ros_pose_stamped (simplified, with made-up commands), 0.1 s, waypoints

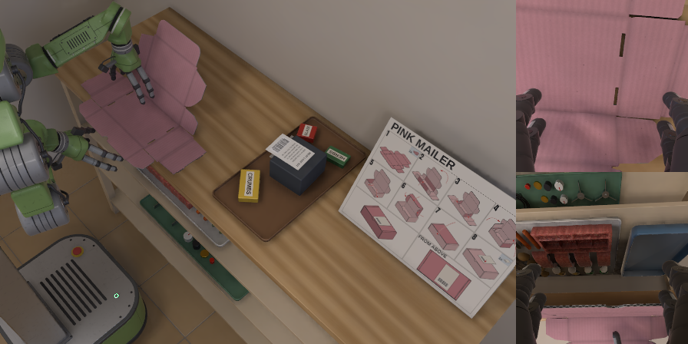R 320 -17 845, 67 -2 -74, 3 100 0, 126, tips 19 -74 147, 18 74 146, -18 74 147, -18 -74 146. L 517 78 908, -1 0 -100, -2 100 0, 126, tips 18 74 147, 18 -74 147, -18 -73 146, -18 74 147. Base. Camera -74 -1092 2110, 42 43 -80, 71 -70 0
right_pose: {position: {x: 0.3204, y: -0.0169, z: 0.8445}, orientation: {x: 0.015, y: 0.933, z: -0.006, w: 0.360}}
right_gripper: {position: 0.1261}
right_thumb: {thumb_x: 0.0185, thumb_y: -0.0740, thumb_z: 0.1469}
right_index: {index_x: 0.0184, index_y: 0.0736, index_z: 0.1464}
right_middle: {middle_x: -0.0184, middle_y: 0.0742, middle_z: 0.1467}
right_ring: {ring_x: -0.0184, ring_y: -0.0745, ring_z: 0.1462}
left_pose: {position: {x: 0.5166, y: 0.0781, z: 0.9083}, orientation: {x: 0.010, y: -1.000, z: -0.002, w: 0.003}}
left_gripper: {position: 0.1261}
left_thumb: {thumb_x: 0.0183, thumb_y: 0.0739, thumb_z: 0.1466}
left_index: {index_x: 0.0184, index_y: -0.0739, index_z: 0.1465}
left_middle: {middle_x: -0.0184, middle_y: -0.0735, middle_z: 0.1463}
left_ring: {ring_x: -0.0184, ring_y: 0.0740, ring_z: 0.1471}
base: {forward: 0.0000, left: 0.0000, turn_left: 0.000}

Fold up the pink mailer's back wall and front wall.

right_pose: {position: {x: 0.3336, y: -0.0168, z: 0.8310}, orientation: {x: 0.015, y: 0.934, z: -0.005, w: 0.358}}
right_thumb: {thumb_x: 0.0195, thumb_y: -0.0730, thumb_z: 0.1467}
right_index: {index_x: 0.0184, index_y: 0.0742, index_z: 0.1463}
right_middle: {middle_x: -0.0184, middle_y: 0.0736, middle_z: 0.1467}
right_ring: {ring_x: -0.0184, ring_y: -0.0736, ring_z: 0.1467}
left_pose: {position: {x: 0.5195, y: 0.0524, z: 0.8789}, orientation: {x: 0.005, y: -1.000, z: 0.002, w: 0.001}}
left_thumb: {thumb_x: 0.0183, thumb_y: 0.0728, thumb_z: 0.1471}
left_middle: {middle_x: -0.0184, middle_y: -0.0736, middle_z: 0.1462}
left_ring: {ring_x: -0.0184, ring_y: 0.0738, ring_z: 0.1461}
base: {forward: 0.0001, left: 0.0005, turn_left: 0.000}
